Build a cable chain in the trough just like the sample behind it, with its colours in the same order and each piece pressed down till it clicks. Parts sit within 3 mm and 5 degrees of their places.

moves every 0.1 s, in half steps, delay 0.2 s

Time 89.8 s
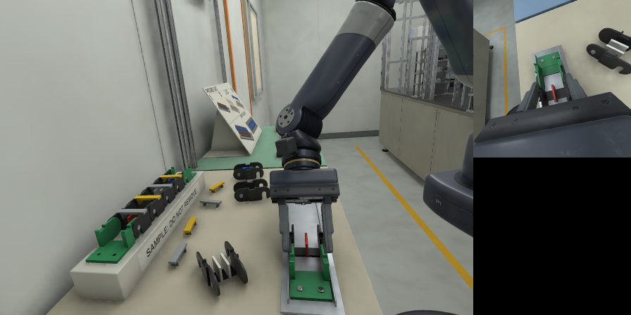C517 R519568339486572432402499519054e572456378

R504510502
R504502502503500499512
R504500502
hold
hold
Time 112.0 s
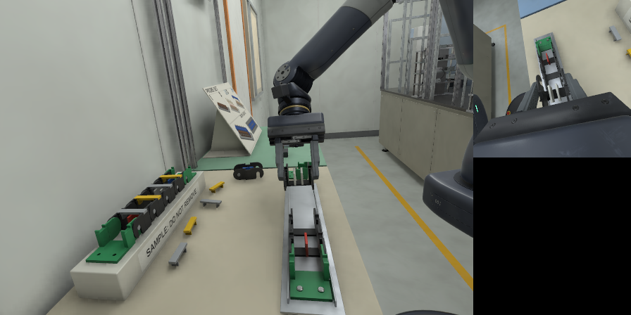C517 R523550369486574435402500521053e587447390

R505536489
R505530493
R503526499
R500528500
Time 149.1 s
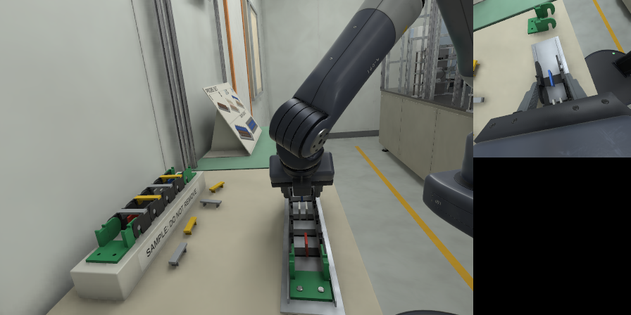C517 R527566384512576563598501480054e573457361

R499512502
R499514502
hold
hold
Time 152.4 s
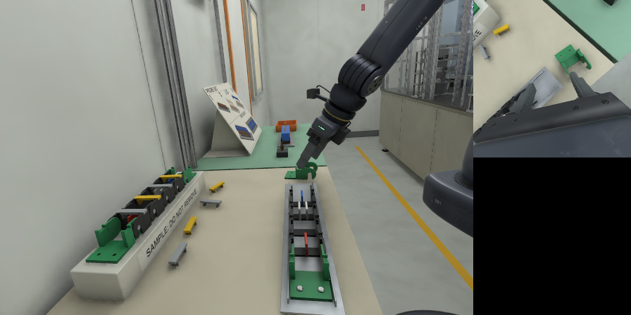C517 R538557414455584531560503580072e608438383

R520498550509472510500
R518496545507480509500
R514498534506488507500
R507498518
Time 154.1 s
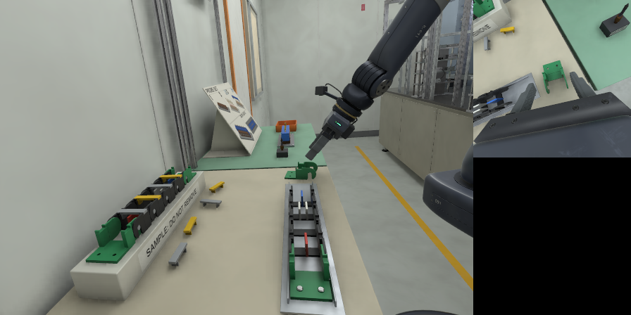C517 R544557428441577523537500593072e611438391

R482530507502498501500
R477542508
R480544507
R487540505499500502500
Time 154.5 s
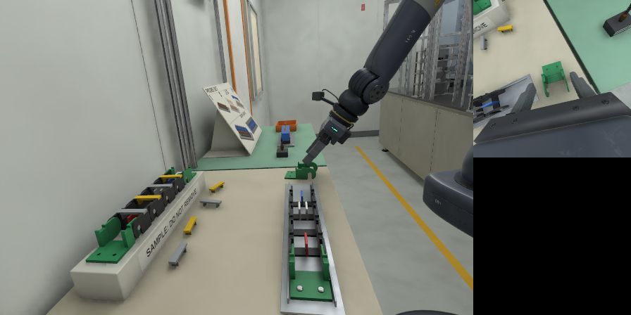C517 R541561429440577523536499593072e606440394

R494528504
R499516502
hold
hold
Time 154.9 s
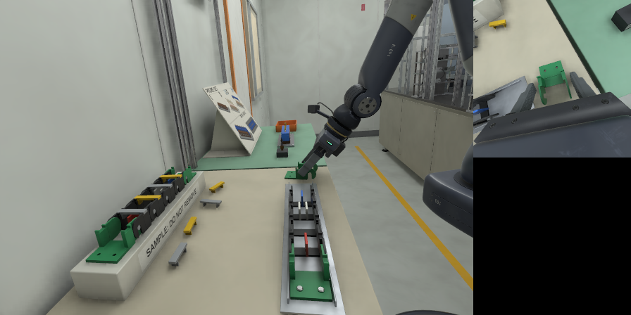C517 R539569430440576523536500593072e597445400

hold
hold
R500498500500500500472
hold
hold
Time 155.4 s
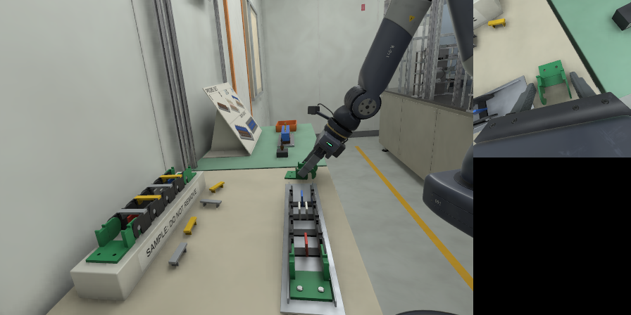C517 R539569430440576523536500593072e596445401

hold
hold
hold
hold
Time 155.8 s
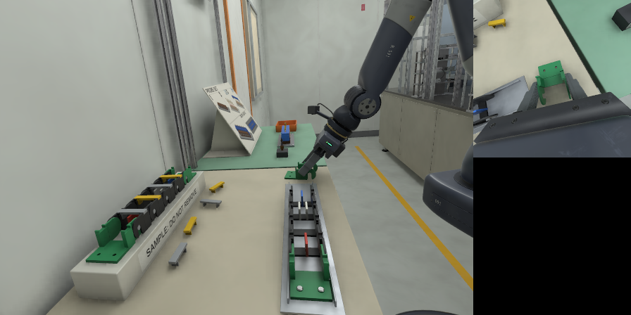C517 R539569430440576523536500593054e596445401

hold
R500478500500504500500
R500454500498512499500
R500444494492522499500
R500446489488530497500
R496452483489534495500
R494460478489536495500
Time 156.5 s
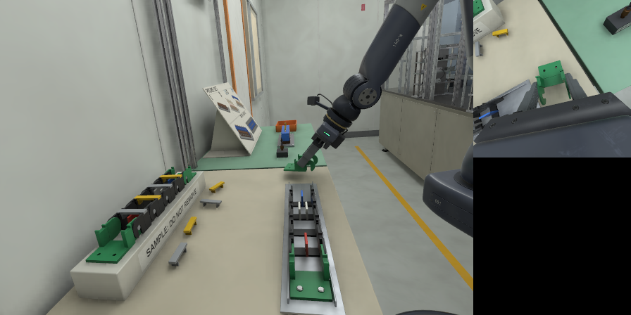C517 R539561430442577526544503590054e603441394

R494470474489536495500
R494478469490536493500
R493486465490536492500
R493490465490536492500
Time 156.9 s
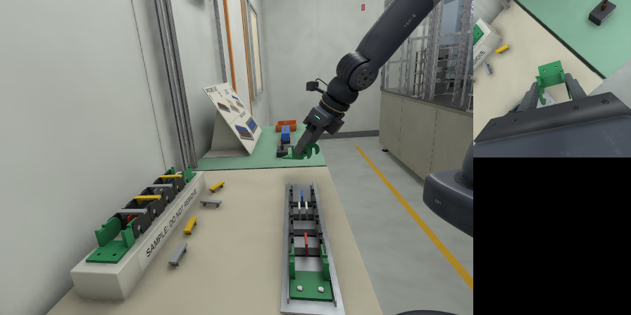C517 R538552425452581533566508575054e611437385

R494494467493536491500
R494498467495536491500
R494500467499536491500
R495502465502536490500
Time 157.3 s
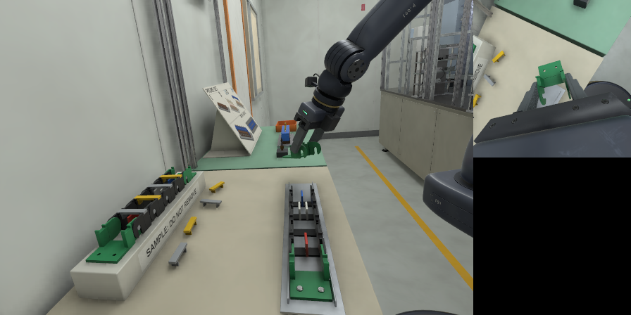C517 R536550418467586538584508553054e610437382

R494500467503536493500
R494500469507536494500
R496500468509536495500
R494500467510534496500
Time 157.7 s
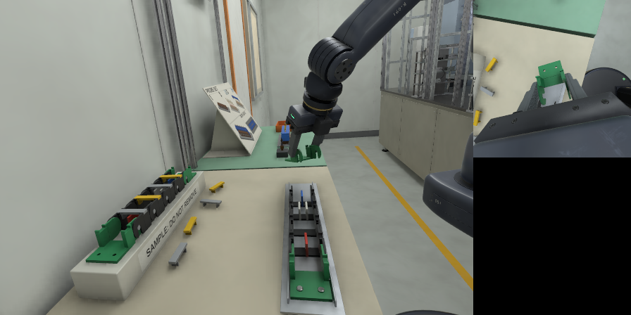C517 R535550410484588545596503529054e603439379

R494498467514534497500
R493498465516532498500
R493498465516530498500
R492500466515526500500
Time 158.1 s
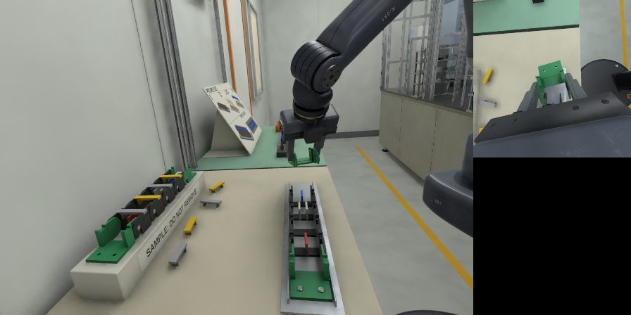C517 R533550403500584554600499502054e593443374

R494500474513518501500
R495498481510512502500
R499498491
hold
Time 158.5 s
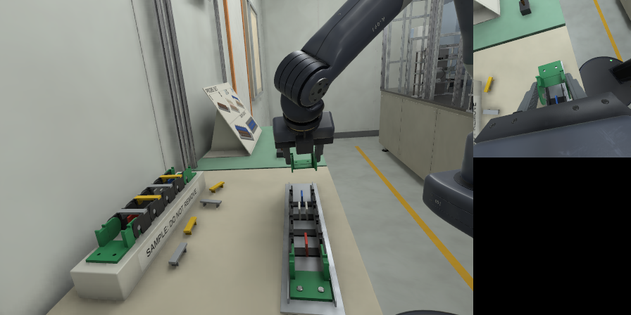C517 R531550396511578562599500483054e585447369

R502500501500500500500
hold
hold
hold
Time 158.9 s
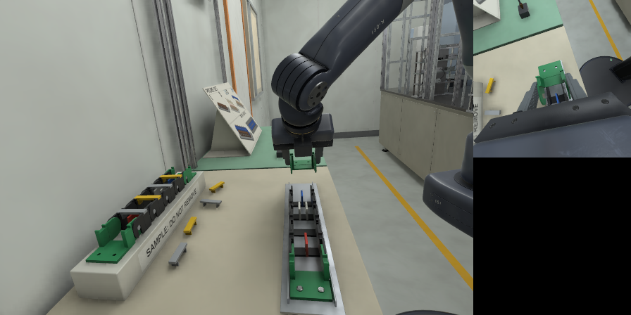C517 R531550394512576563598501480054e584448368

hold
hold
hold
R501498503
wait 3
R500516511
R499532519
R500536522498502499500
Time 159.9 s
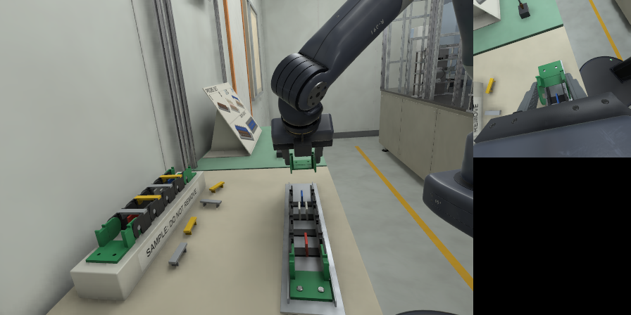C517 R531550395512576563598501480054e584448368

R499532519497502501500
R500530511
R501528503
R502528501
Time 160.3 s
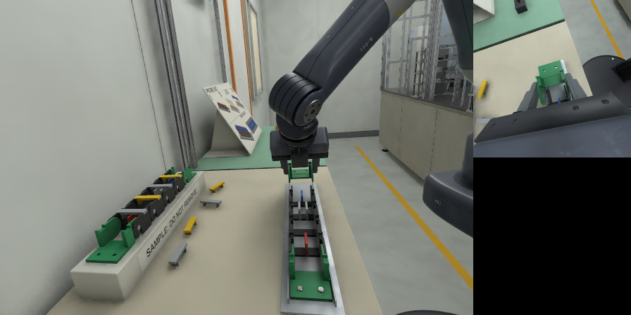C517 R530558399513577562598500479054e579451369

R502530501
R501530503
R502528501
R501522503
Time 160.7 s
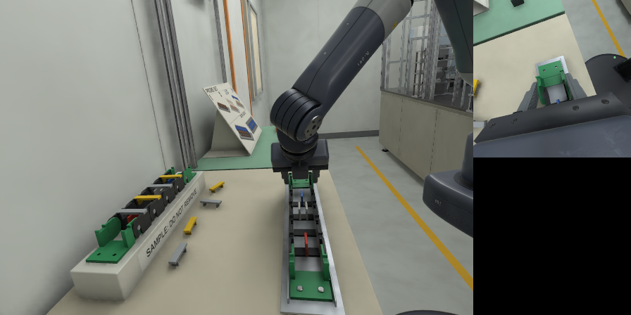C517 R530564399513577562598500479054e575454369

R501518503
R501512503
R501514503
hold
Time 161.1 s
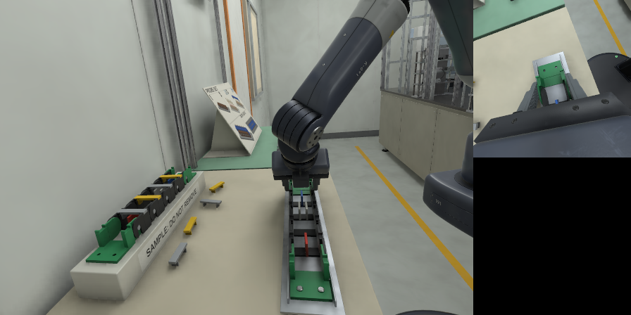C517 R530568399512577563598501479054e572456369

hold
hold
R501506503
R501500503499500497512
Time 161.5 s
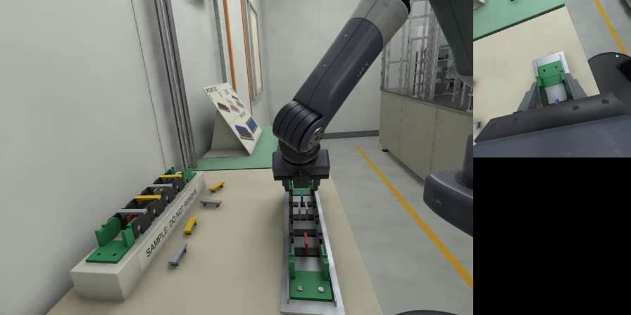C517 R530568398512577563598502479054e572456368

hold
hold
hold
hold
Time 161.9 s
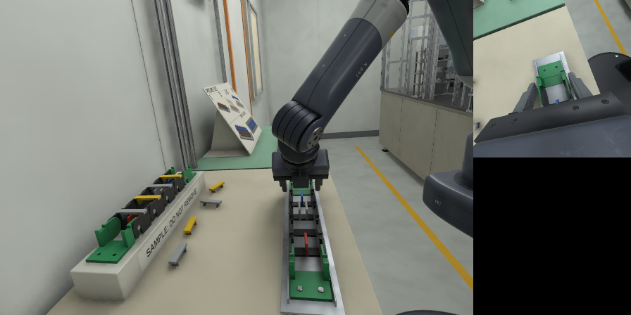C517 R530568399512577562598501479066e572456369

hold
R502468501
R497440501500498500500
R480442502500488500500
R458460502500476500500
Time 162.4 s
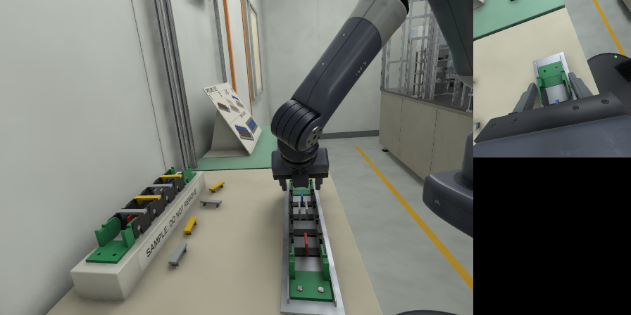C517 R530566399513577562598500479066e574455369

R445476501502468501500
R445490503502464501463
R446496503500464500500
R447498502499462502500
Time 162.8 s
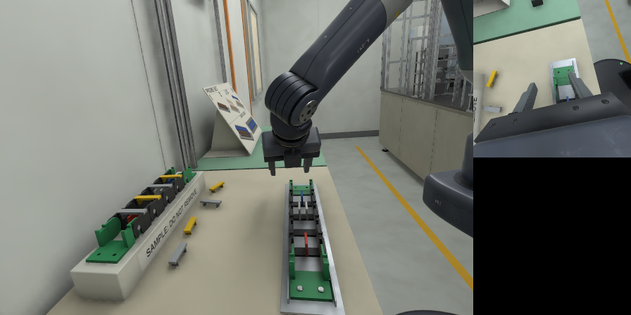C517 R522556399503577564600501495066e578452369

R450498501501462503500
R452498500502464501500
R454500500500464500500
R454500500499462502500
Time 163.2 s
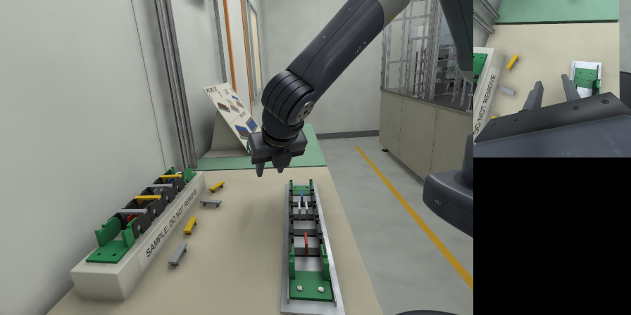C517 R511555399485576563597501522035e578452370

R456500501499464502500
R457500499499464502500
R455500498501462503500
R455498498502462501500
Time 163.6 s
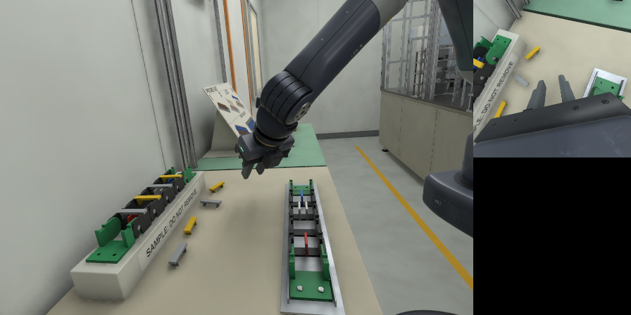C517 R501555399468576557588501548029e577452371

R454500496500464500500
R451500497499464502500
R449500498499462502500
R449502498499464502500
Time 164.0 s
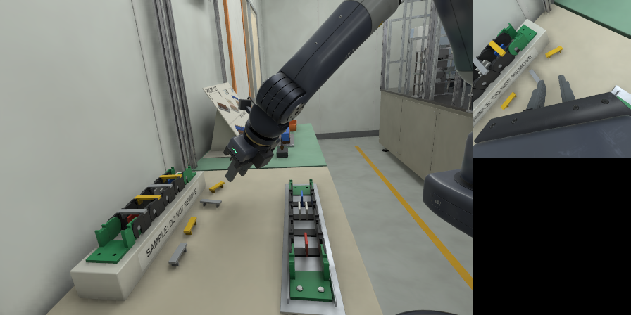C517 R490556399454575547571500570029e576453374

R451506497499468502500
R458510497501472503500
R468512498502478501500
R481516499500484500500
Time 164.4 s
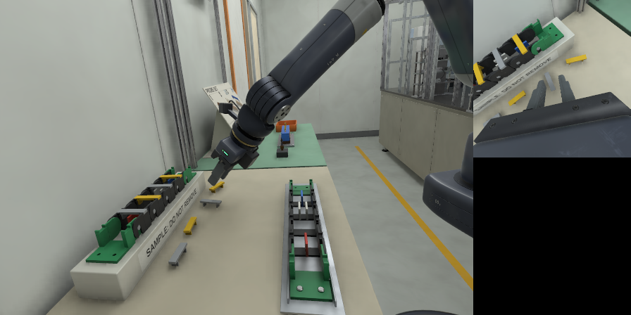C517 R479556398443575534551500586029e573455377

hold
R500502500
hold
hold
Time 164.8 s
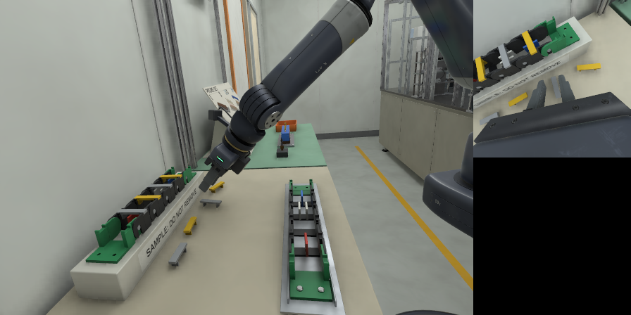C517 R474559398439574527540500592029e570458379

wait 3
R497516503500498500500
R493532506
R493538506500498500500
R496534505
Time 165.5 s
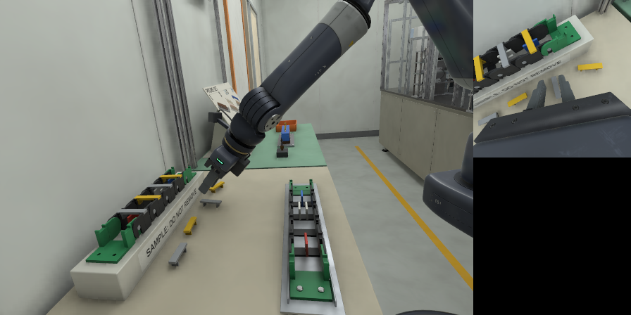C517 R474562398438574526539500592029e569459379

R498526504500498500500
R499518502
hold
R502502501
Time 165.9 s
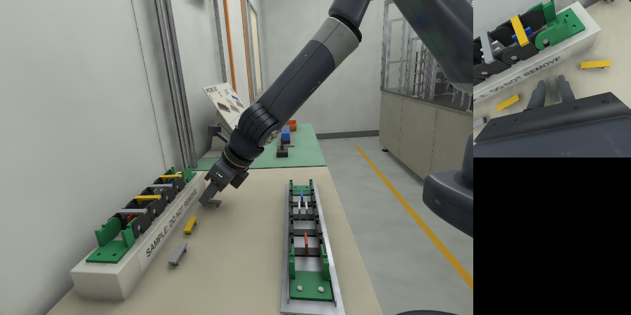C517 R472568399438574526538500592029e565463380

hold
hold
R502498501500500500471
hold
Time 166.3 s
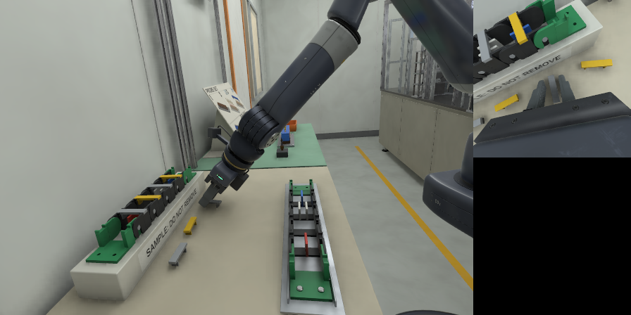C517 R472569399438574526538500592029e564464380

hold
hold
hold
hold
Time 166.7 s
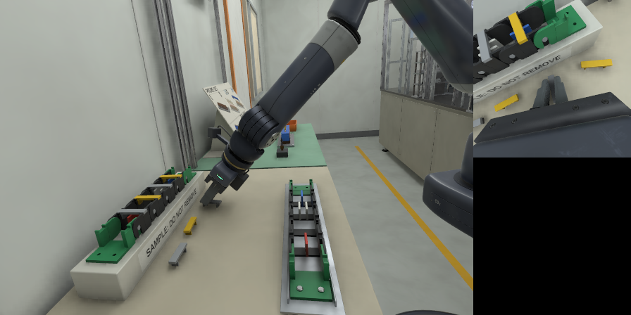C517 R472569399438574526538500592012e564464380

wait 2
R503470497
R511442489502498501500
R528428469504496500500
R546436448505494498500
R560456430508492497500
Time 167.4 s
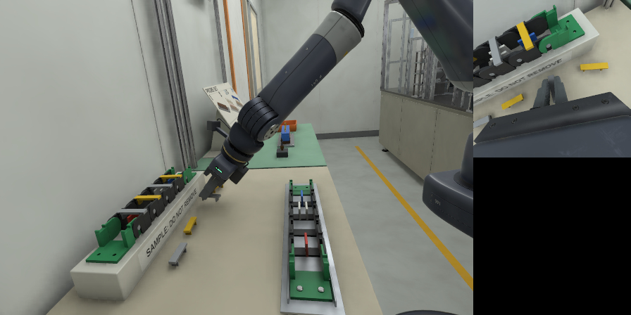C517 R473563398438574526537499593012e567460380

R569480423508492497500
R574494418510492498500
R574498418510492496500
R572498417510490496500
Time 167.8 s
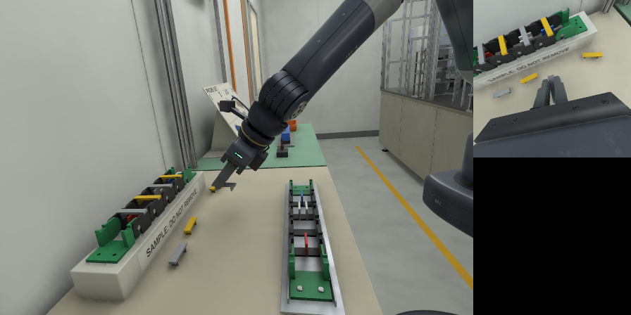C517 R485554384438574526533494594012e579451373

R572498417508490497500
R572500417508492497500
R571502419508492497500
R565504428508494497500
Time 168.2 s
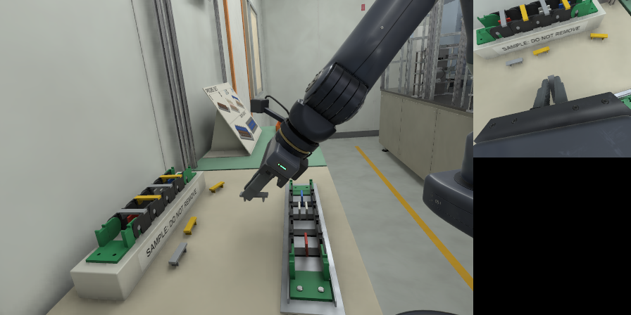C517 R500554365438573528526486596012e587446364

R556510439506494496500
R540516456503496497500
R523520475503498499500
R511514489
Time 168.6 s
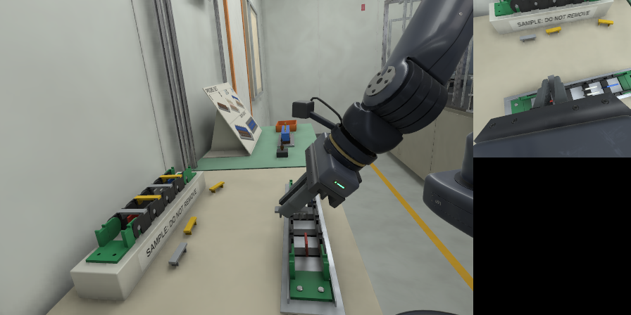C517 R513555349438573529521480596012e593445356

hold
hold
hold
hold
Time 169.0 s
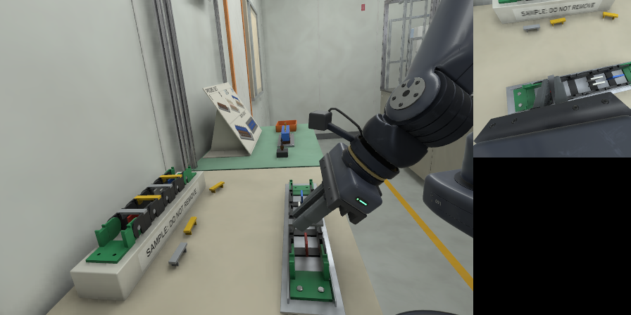C517 R517558345438573529520479596012e593446353

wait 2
R502502501499498502500
R504506502497498501500
R504508502
R501510503
R501510503
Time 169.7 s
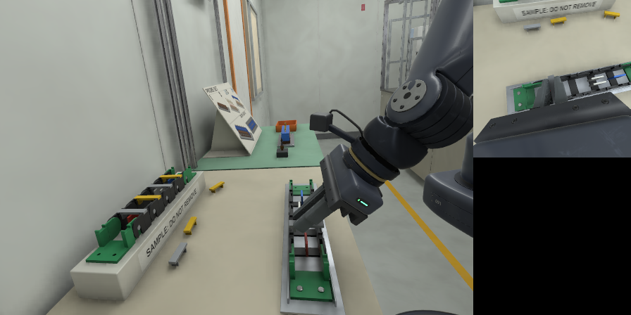C517 R517559345437573528519480596012e593446353

R501510503
hold
hold
hold
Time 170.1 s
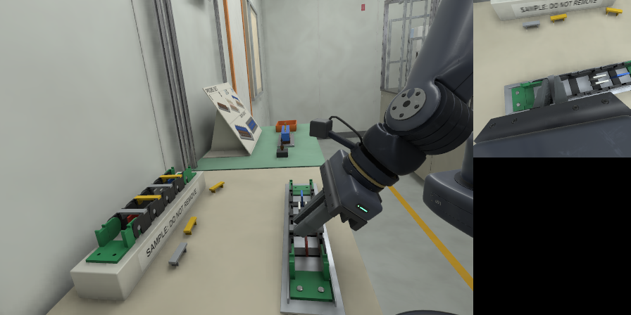C517 R517561345437573528519480596012e591447352

R502506501
R502514501
R501512498
R500504496497500501500
R502500496485500505500
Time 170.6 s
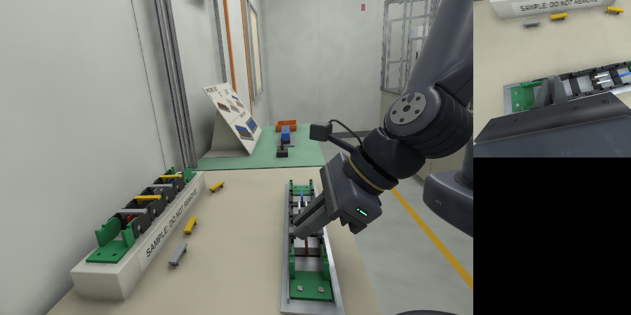C517 R517562345437573528519480596012e590448351

R501502498472500505500
R502502501472500505500
R501502503477500503500
R502506501
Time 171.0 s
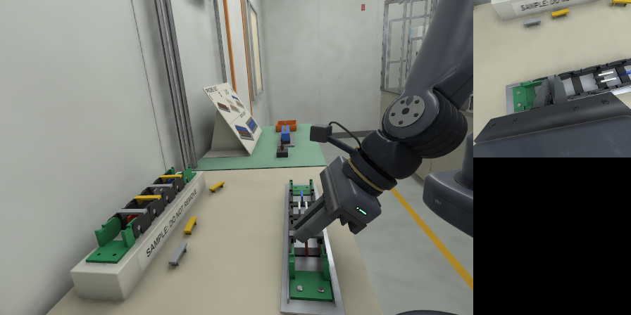C517 R517563345435574520519490598012e590448353

R502508501496500500500
R502508501
R502510501
hold
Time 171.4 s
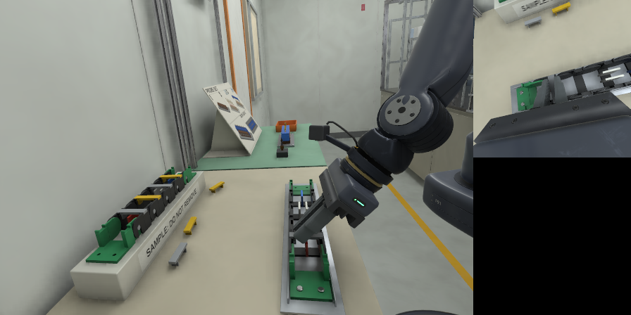C517 R517564345434574513519500598012e590447355

hold
hold
R502504501
R503502499498500499512
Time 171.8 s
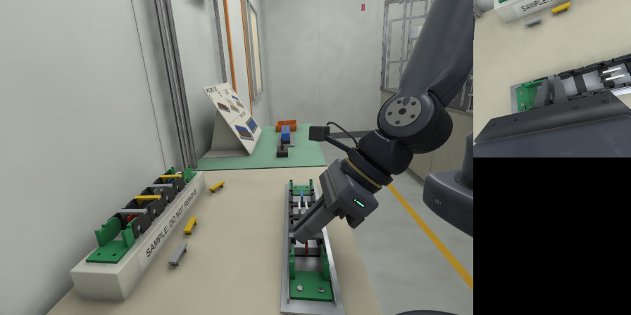C517 R517564345434574513519501598012e590447355

R503500499
hold
hold
hold
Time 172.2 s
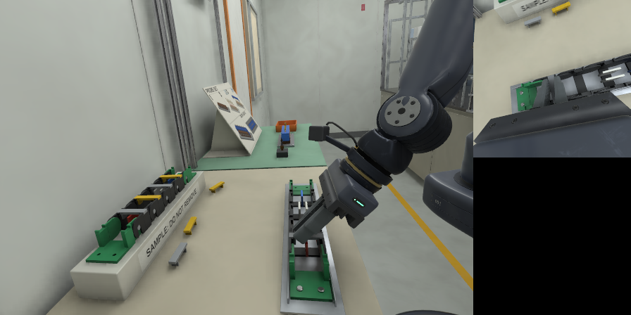C517 R517564345434574512519501598012e590447355

hold
hold
hold
R501482503
R497466503
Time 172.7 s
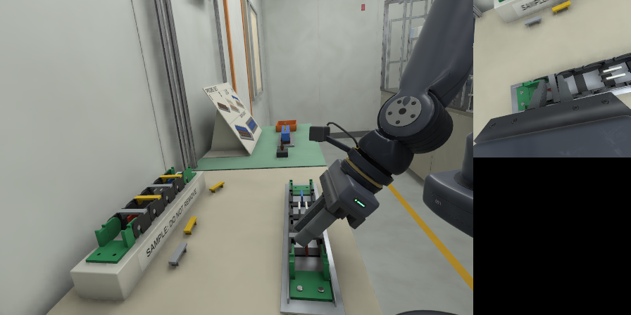C517 R517564345434574512519501598024e590447355

R480460511500510500500
R463466521501522498500
R452480527501530498500
R448490530500536500504
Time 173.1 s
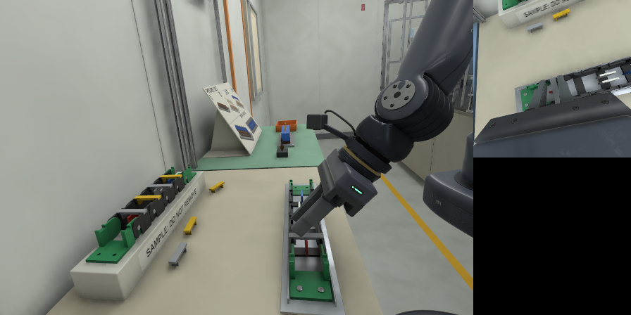C517 R515559346434574514522501598024e593445358

R448496530500538500500
R451498529500538500500
R455500529500536500500
R458500528500538500500
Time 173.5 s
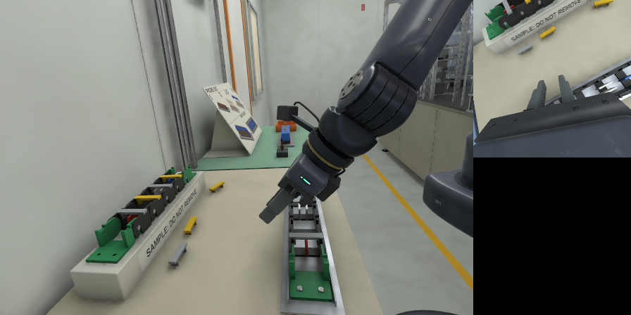C517 R504556352441575530546501589028e588448357

R461498527500538500500
R461500525500538500500
R462500523500536500500
R460500522500536500500
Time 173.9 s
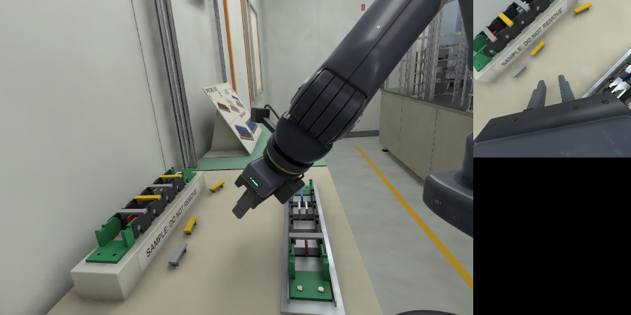C517 R495556358452575545569501572028e579454355

R459498524500538500500
R461500525500538500500
R459500524500538500500
R459500524500536500500
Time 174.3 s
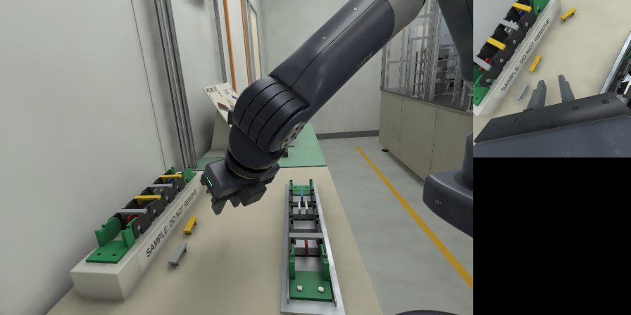C517 R486556363466576556586501550028e569463354

R455500524500536500500
R452502526500536500500
R454506526501534498500
R458508523500528500500
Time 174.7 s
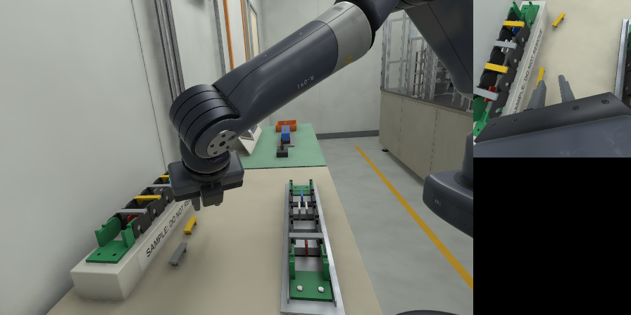C517 R477556368484576562597501524028e558475354

R471510516500520500500
R485510511502512501500
R493508506502506501500
hold
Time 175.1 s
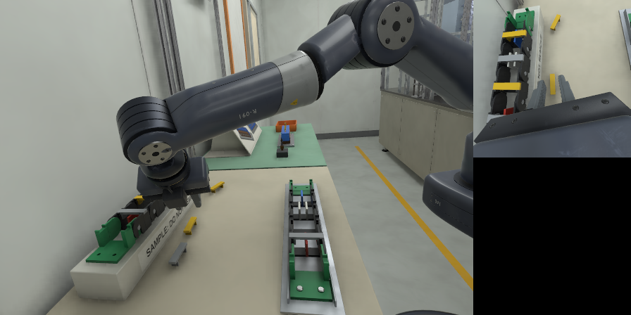C517 R468558373498577564600500503028e548493355

hold
hold
hold
hold
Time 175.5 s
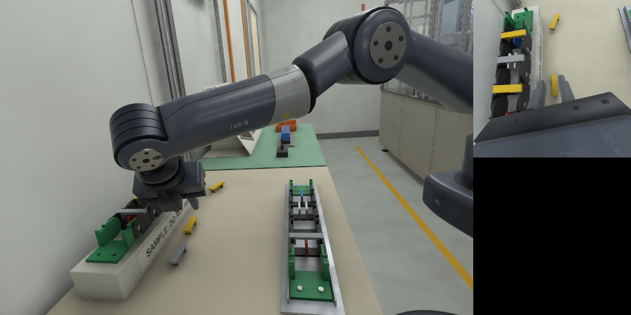C517 R467559373500576565600500500028e547497355

hold
R501512507487502501500
R500526511476502501500
R499532513471502501500
R501534507474502500500
R502530505482500501500
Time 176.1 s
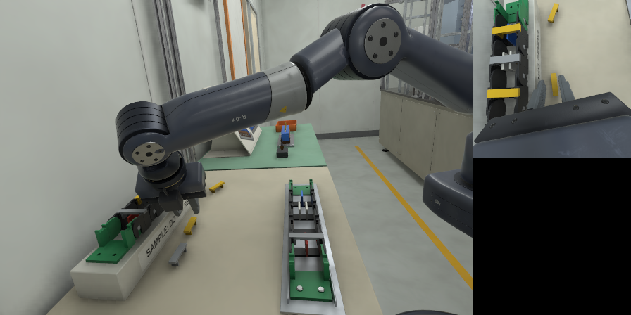C517 R466563374500583556600500500028e547496358

R502526505
R501514503
R501506503
hold
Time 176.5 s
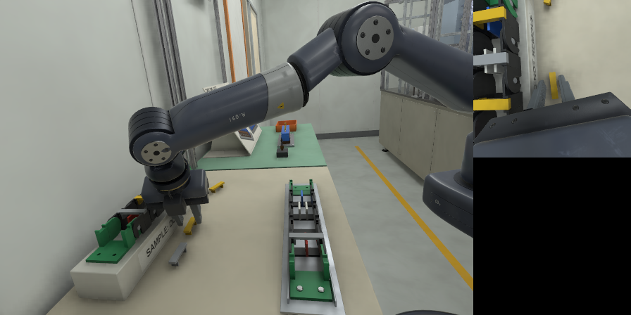C517 R466569376500588547600501500028e546494362

hold
R502498501501502498472
hold
R502500501500500500500
hold
